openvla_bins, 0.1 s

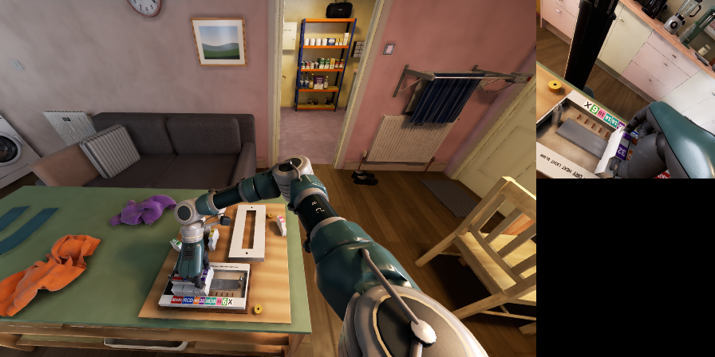R -204 313 571, 6 78 62, -3 62 -78, 23, tips 15 20 124, 15 71 125, 7 45 62, -10 43 56, -22 42 51. Base. Camera 1493, 0 -78 -62

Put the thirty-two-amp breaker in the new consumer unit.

129 130 129 128 128 128 22 128 128 128 128 128 128 128 128 128 128 128 128 128 128 128 128 128 128
